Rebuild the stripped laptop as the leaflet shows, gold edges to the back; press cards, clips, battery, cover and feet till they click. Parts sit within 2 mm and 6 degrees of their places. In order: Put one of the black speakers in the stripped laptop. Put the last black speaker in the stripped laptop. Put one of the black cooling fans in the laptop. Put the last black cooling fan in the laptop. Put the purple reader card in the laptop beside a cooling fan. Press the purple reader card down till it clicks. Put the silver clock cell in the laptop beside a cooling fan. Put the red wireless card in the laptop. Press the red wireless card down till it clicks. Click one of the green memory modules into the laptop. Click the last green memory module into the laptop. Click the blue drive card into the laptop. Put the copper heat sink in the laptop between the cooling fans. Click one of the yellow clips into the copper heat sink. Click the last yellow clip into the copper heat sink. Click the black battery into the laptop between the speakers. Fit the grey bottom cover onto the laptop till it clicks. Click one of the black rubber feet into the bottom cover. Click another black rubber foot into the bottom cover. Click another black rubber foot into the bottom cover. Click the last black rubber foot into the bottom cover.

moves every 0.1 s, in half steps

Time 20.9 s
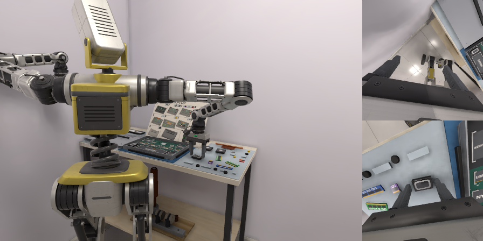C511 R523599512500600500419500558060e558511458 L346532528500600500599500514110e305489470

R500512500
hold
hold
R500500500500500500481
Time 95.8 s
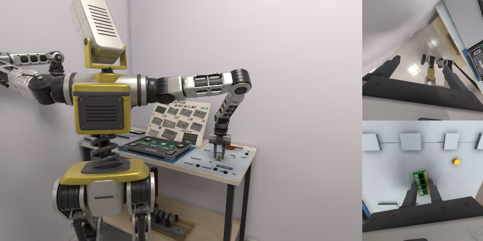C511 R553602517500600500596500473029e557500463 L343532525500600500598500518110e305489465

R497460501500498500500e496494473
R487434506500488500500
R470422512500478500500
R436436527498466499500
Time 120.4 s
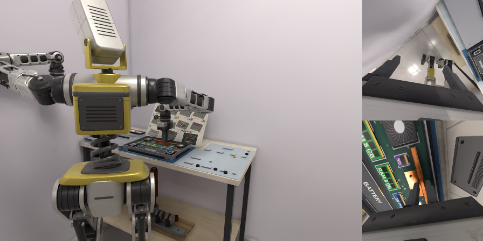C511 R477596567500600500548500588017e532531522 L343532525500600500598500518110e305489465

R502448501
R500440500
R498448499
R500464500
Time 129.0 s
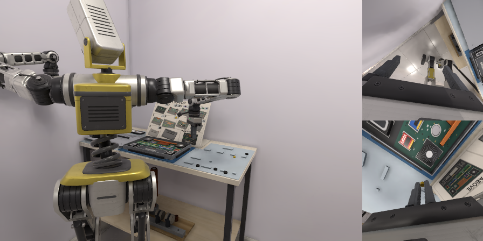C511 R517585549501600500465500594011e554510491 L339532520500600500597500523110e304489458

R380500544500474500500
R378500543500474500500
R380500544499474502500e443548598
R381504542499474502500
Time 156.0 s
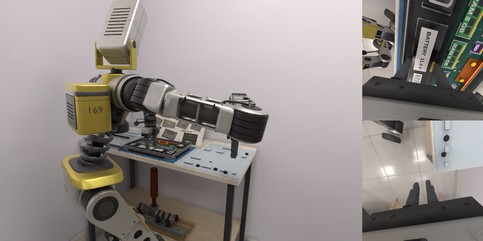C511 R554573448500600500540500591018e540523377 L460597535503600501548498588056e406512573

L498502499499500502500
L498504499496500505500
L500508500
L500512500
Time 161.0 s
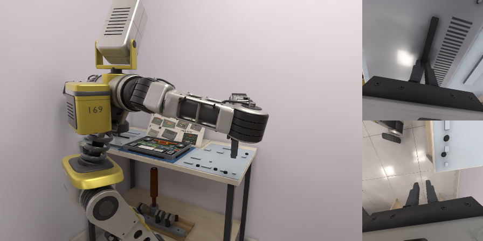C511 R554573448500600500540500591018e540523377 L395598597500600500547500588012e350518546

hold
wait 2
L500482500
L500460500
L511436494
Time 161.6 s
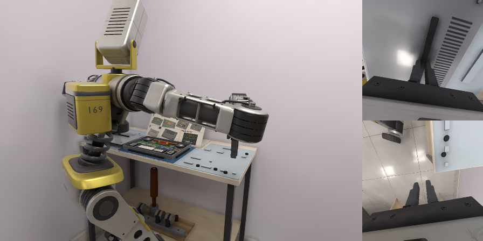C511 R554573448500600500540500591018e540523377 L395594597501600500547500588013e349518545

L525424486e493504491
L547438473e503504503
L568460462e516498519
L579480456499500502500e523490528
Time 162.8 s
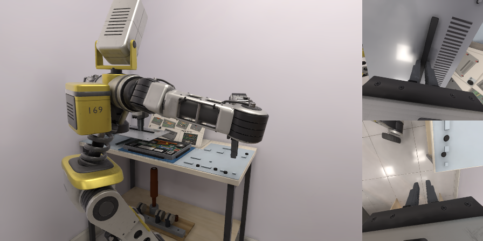C511 R554573448500600500540500591018e540523377 L441581571500600500547500588013e371511564

L583498451e587472536
L583498453
L583502453
L580514454
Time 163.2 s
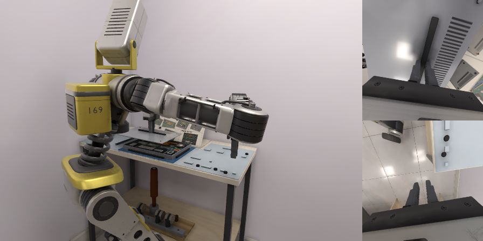C511 R554573448500600500540500591018e540523377 L460581561500600500547500588013e391506571

L572526459
L549532474
L524532488
L506522496
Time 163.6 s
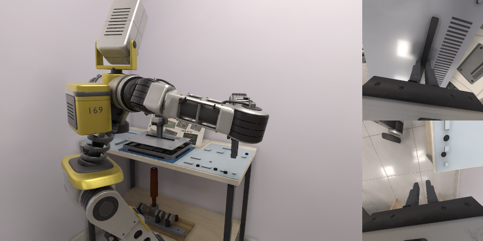C511 R554573448500600500540500591018e540523377 L471588555500600500547500588013e406507573

hold
hold
L500498500
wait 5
L501506496496500500500
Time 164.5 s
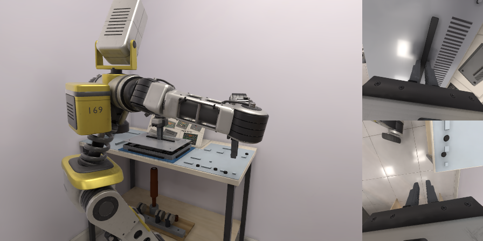C511 R554573448500600500540500591018e540523377 L471589555500600500547500588013e406508573

L502512494494500500500
L501514496
L501512498498500499500
L501510498e502498501
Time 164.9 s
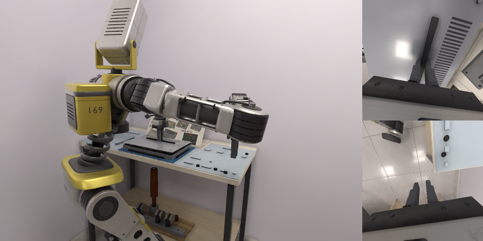C511 R554573448500600500540500591018e540523377 L471592554500600497547503588013e407509573

L499508502e504496500
L497504507
L496502511
L499502508
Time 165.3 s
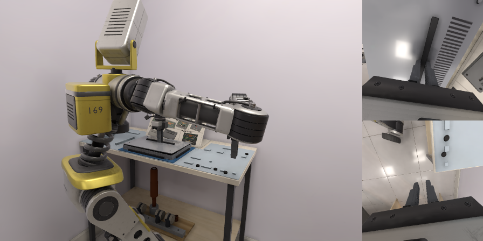C511 R554573448500600500540500591018e540523377 L471593555500600497547503588013e407509573

L499504504502500501500
L499504502504500501500
L500504500
L500510500
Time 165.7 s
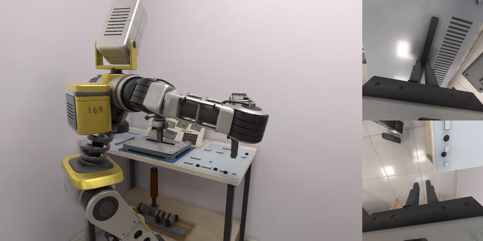C511 R554573448500600500540500591018e540523377 L471594555500600498547502588013e407509573

L501516498502500501500
L500520500
L498526499
L498528499
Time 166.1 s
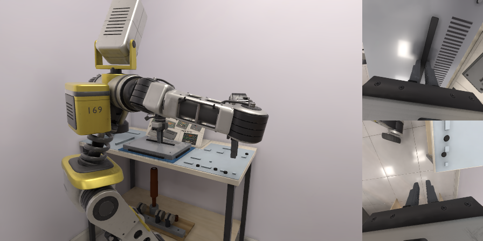C511 R553573448500600500540500592018e540523377 L471594555500600499547501588013e408509573

L500526500
hold
hold
L500512500
L500502500500500500510
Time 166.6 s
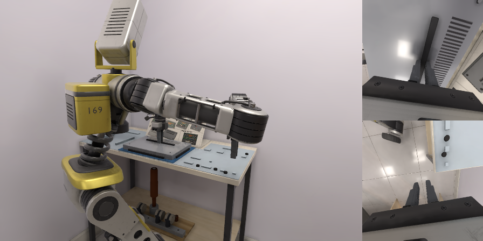C511 R553573448500600500540500591018e540523377 L471594555500600499547501588013e408509573

L500500500500500500507
hold
hold
L500496500
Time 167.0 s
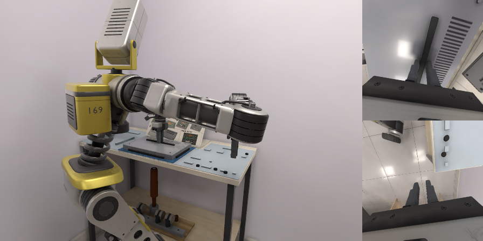C511 R554573448500600500540500591018e540523377 L471594555500600499547501588020e408509573

L500482500
L501462503
L511442515
L526432534499500502540
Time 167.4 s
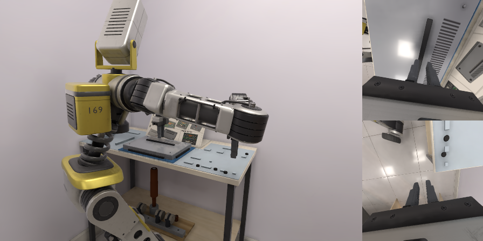C511 R554573448500600500540500591018e540523377 L473585557500600499547500588020e406507573

L546440559499500502540
L561456575500500500540e540478496
L562466578500500500514
L555470568
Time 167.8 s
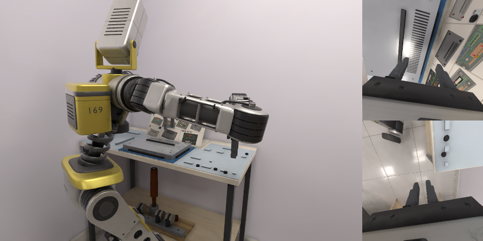C511 R554573448500600500540500591018e540523377 L483576571500600499547501588070e414502572

L541480550
L526486534
L514494518
L504498506
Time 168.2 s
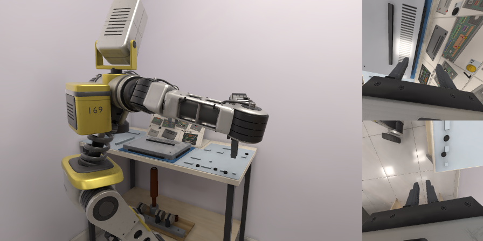C511 R554573448500600500540500591018e540523377 L489573579499600499547501588070e420502571

hold
hold
B500500501
B500500506
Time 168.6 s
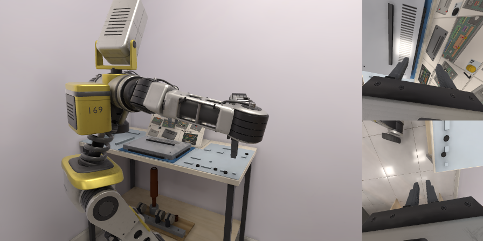C511 R554573448500600500540500592018e540523377 L489573579500600499547501588070e419502571

B500500516
B500500528
R499500502 B500500540
L497500501 B500500550
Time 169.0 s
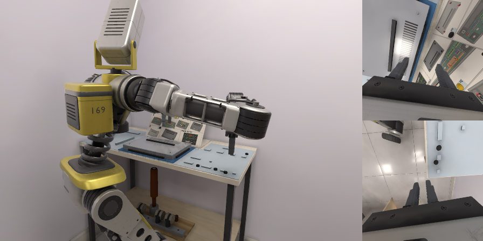C511 R553573460500600500531500595018e545523386 L476573584500600499538501592070e410502570

R499500502 B500500559
L497500501500498500500 B500500566
R499500502 B500500571
B500500575
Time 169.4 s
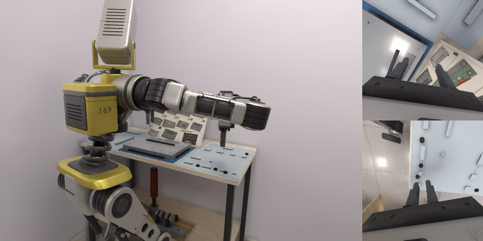C511 R549573481500600500514500599018e555524409 L451573590500600499521501598070e386502564

B500500578
B500500578
B500500577
B500500573
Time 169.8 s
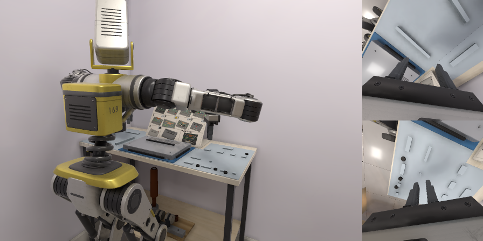C511 R537573508500600500491500600018e561524439 L417573591500600499498501600070e360502550

B500500568
B500500561
B500500552
B500500542
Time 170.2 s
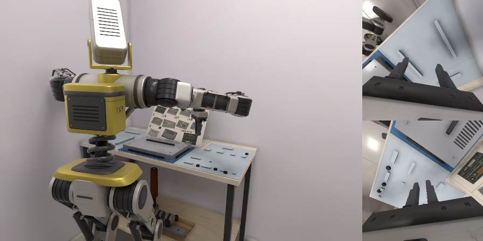C511 R523573528500600500471500596018e560524464 L389573585500600499477501597070e342502535

R503500499 L502500501 B500500532
B500500521
L502500501 B500500509
R501500498 L504500501500502500500
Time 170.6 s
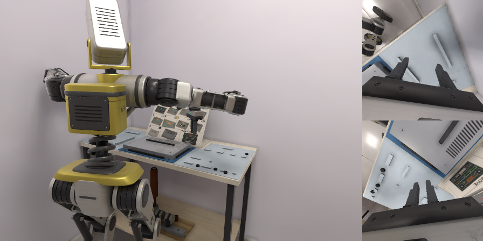C511 R519573533500600500466500594018e558523472 L382573583500600499473501596070e336502529

hold
hold
hold
R519502501500502500500
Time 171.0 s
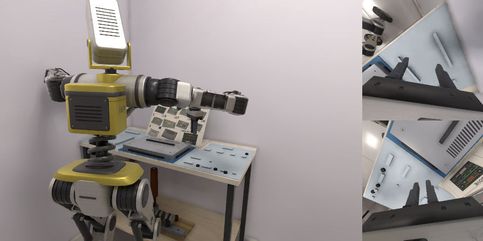C511 R519573532500600500466500594018e558523472 L382573583501600499473501596070e337502529

R542506501500504500510
R570510501500508500500
R589512502500510500500
R606514502500512500500
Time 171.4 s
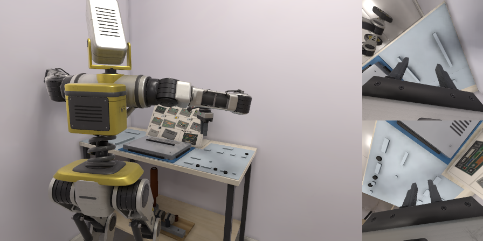C511 R533575533500600500471500596028e560522466 L382573583501600499473501596070e337502529

R614514504500514500500
R619514503500514500500
R619516503501514498500
R620516501501514498500
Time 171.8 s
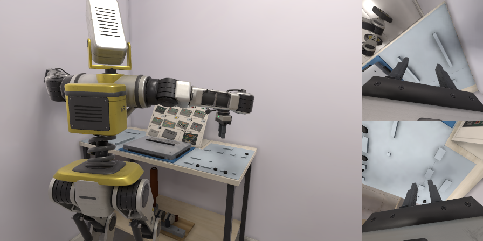C511 R561578534500600500482500598028e561520462 L382573583501600499473501596070e337502529

R619516503501514498500
R618518505501514498500
R614522504501512498500
R602532503500512500500
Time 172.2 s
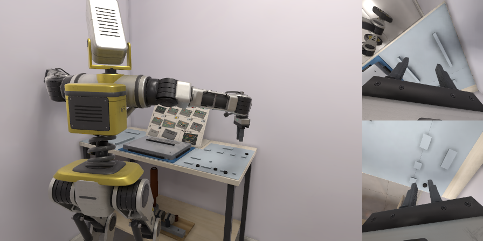C511 R587583534499600500492500600028e560523466 L382573583501600499473501596070e337502529

R580540503501510498500
R548542504501506498500
R520536503501504498500
R507522503
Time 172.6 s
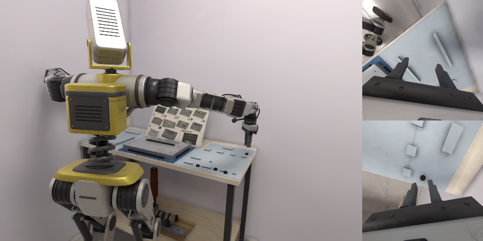C511 R596591535499600500497500600028e557526474 L382573583501600499473501596070e337502529

R502508501
R499502502
hold
hold
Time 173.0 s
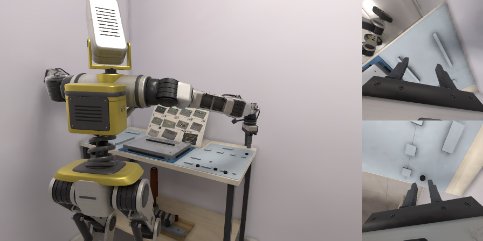C511 R596591535500600500497500600028e557527474 L382573583501600499473501596070e337502529

R500500500500510500500e502492501
R500500500500522500500
R500500500500534500500
R500500500500544500500
